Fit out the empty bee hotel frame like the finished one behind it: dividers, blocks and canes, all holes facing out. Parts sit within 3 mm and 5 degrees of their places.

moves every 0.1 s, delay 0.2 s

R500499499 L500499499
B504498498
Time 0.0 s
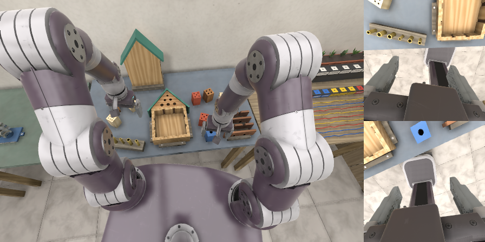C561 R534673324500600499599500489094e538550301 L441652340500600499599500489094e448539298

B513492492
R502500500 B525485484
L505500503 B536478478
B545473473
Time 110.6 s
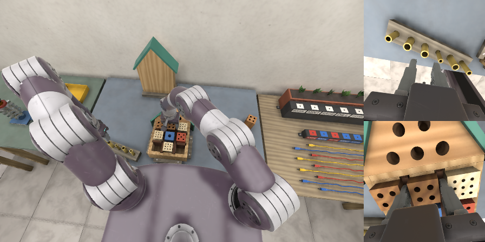C561 R483716357501600499599499488055e506604320 L399698330500600500599500488030e412574314

R501487499
R503476500
R514470505501499500500
R528472511500498500510
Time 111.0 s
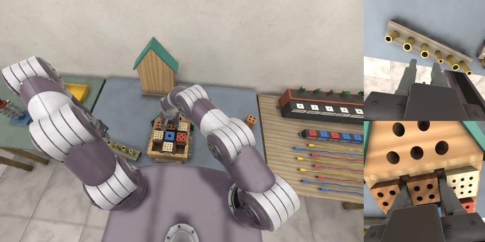C562 R483714356501600499599499488055e506603319 L399698330500600500599500488030e412574314

R540480516500498500500
R548489520500497500500
R551495521500497500500
R552498521500497500500
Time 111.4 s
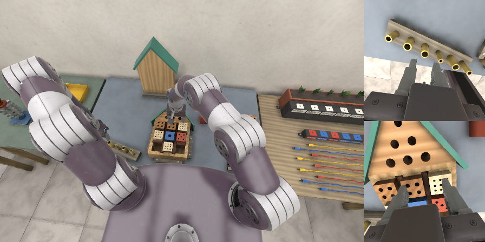C561 R494703361501600500600499491065e514592322 L399698330500600500599500488030e413574314

R551500521500497500500
R550503521500497499500
R548508520500497499500
R543512518
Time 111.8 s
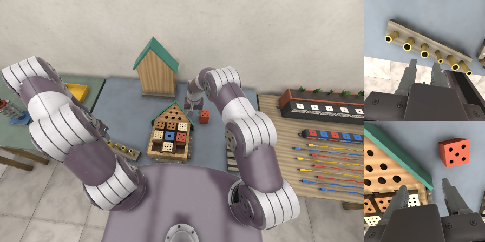C562 R515702371500600500600500495065e527592327 L399698330500600500599500488030e412574314

R527516510501499500500
R511517504
R502510500
R500503499
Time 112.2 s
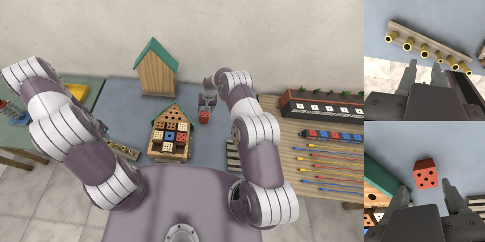C562 R532707378500600499600500498065e538599330 L399698330500600500599500488030e412574314

hold
hold
R502504499
R502509499499500500500
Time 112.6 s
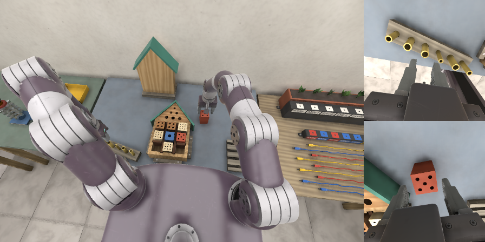C562 R532710378500600500600500499065e538602331 L399698330500600500599500488030e412574314

R501515498
R501517498
R501514499
R501508500
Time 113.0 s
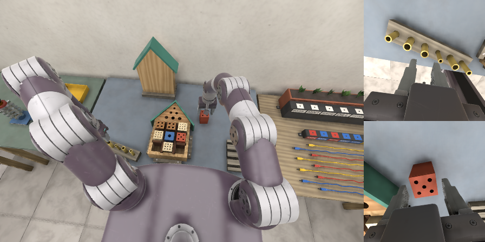C562 R533714378500600499600500499065e538606331 L399698330500600500599500488030e412574314

R501503499
hold
hold
R500499499500499500472
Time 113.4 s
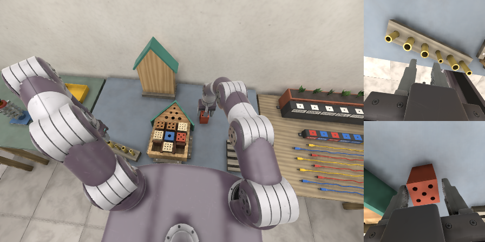C562 R533719378500600499600500499065e538610331 L399698330500600500599500488030e412574314

hold
hold
hold
R501498499
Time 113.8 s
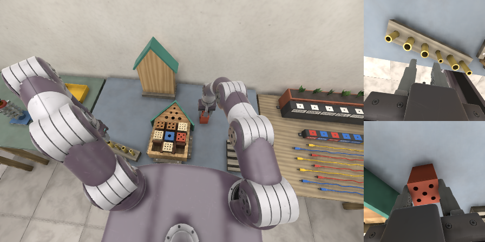C562 R533719378500600499600500500049e538610332 L399698330500600500599500488030e412574314

R501490499
R501478499
R501464499
R500453498
R497449496500501500500
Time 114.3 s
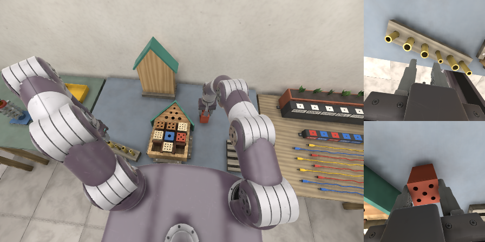C562 R533715378500600499600500500050e538606331 L399698330500600500599500488030e412574314

R491452491
R478465482500501500500
R466477474500501500500
R460485469500502500500
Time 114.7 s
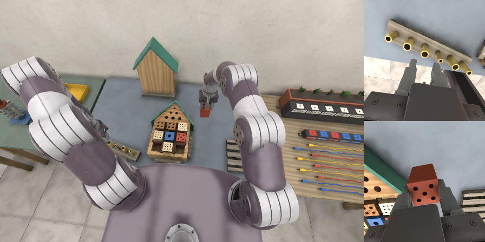C562 R531695376500600499600500499050e537588328 L399698330500600500599500488030e412574314

R459490467
R459493467499502501500
R459494467
R459495467500502500500
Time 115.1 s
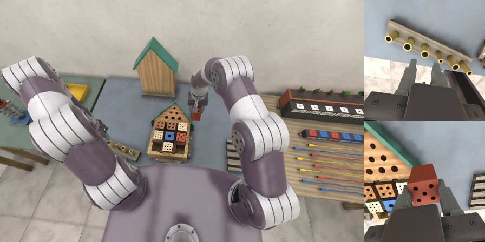C562 R515689365501600500600499496050e527578321 L399698330500600500599500488030e412574314

R459497466500502500500
R458497467
R458498467499501501500
R458500467499502501500
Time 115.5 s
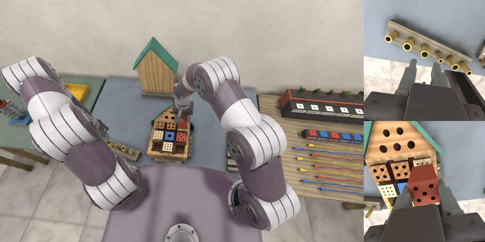C562 R497687351501600500600499493050e516574314 L399698330500600500599500488030e412574314

R459502466500502500500
R459503467500502500500
R460506468500502501500
R468515474
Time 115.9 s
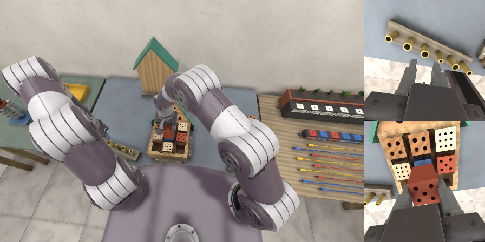C562 R479688338501600499600499491050e504574306 L399698330500600500599500488030e412574314

R479523482
R489522491
R497517496
R500508498
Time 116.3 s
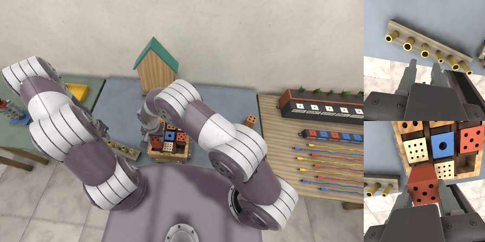C561 R465695328501600500599499489050e495580301 L399698330500600500599500488030e413574315

R501501499
hold
hold
R500499499500501500500
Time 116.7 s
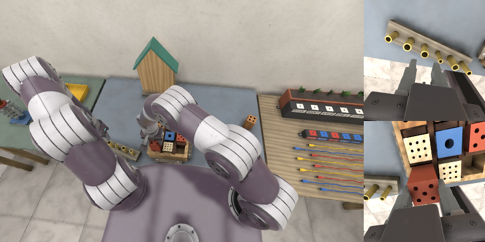C562 R464700327500600499599499489050e493584301 L399698330500600500599500488030e413574314

R499500499
R500501498
R501502498500500500500
R501505499
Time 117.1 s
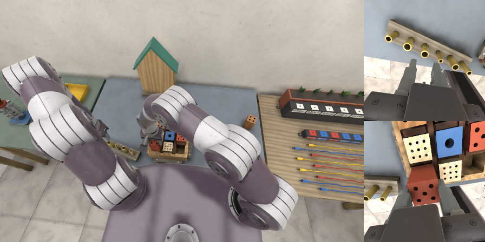C561 R464700327501600499599499489050e493584301 L399698330500600500599500488030e413574314

R501506499
R501503499
hold
hold
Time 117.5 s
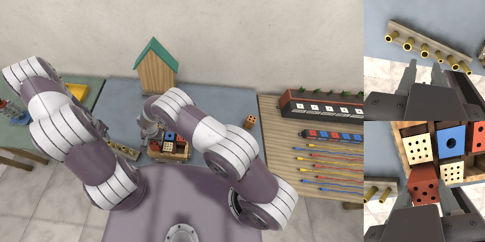C561 R464703327501600499599499489050e493587302 L399698330500600500599500488030e413574314

hold
R501504499
R501512499
R501519499
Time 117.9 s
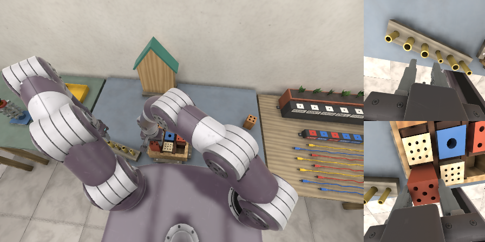C561 R464703327501600499599499489050e492587302 L399698330500600500599500488030e413574314

R501522498
R501519498500500500500
R501513499
R501507499
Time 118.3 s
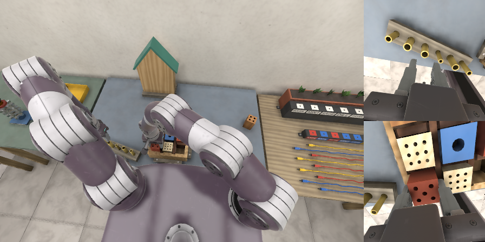C561 R464712326501600499599499489050e491594303 L399698330500600500599500488030e413574314

R501504499500500500510
R501501499500500500505
R501498498
R501488498
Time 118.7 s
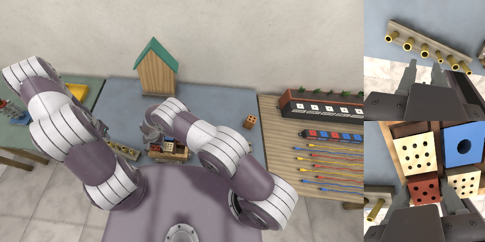C561 R464716327501600499599499489059e491598303 L399698330500600500599500488030e413574314

R504478499
R515474504500501500500
R529475508500503500510
R542482512500504500500
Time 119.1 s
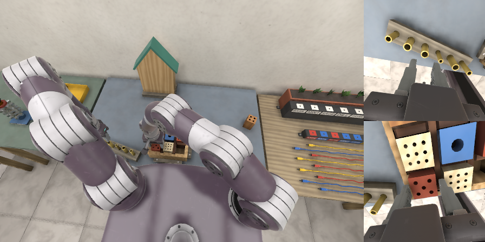C561 R465710327501600499599499488055e491594303 L399698330500600500599500488030e413574314

R549490514500504500500
R552495515500504499500
R552496515500504499500
R552497515500504499500
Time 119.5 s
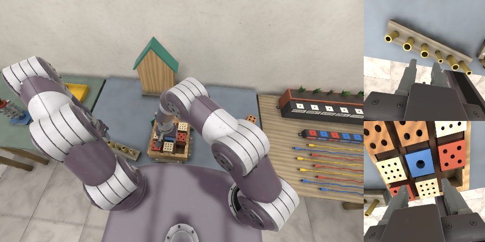C561 R483703332500600499599500483065e501584308 L399698330500600500599500488030e412574314

R552497515501504499500e530493519 Le500501499
R552498514500504499500
R552498515500504500500
R553499515500504499500
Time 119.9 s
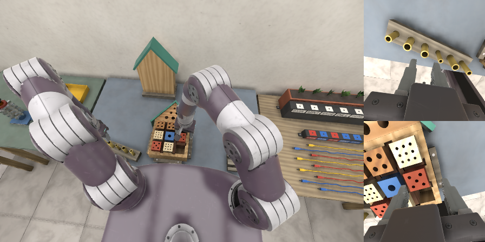C561 R504703339500600499597499477065e514581315 L399699330500600500599500488030e412575314

R553499515501505499500
R552499515501505499500
R552499515501504499500
R552500515500504499500
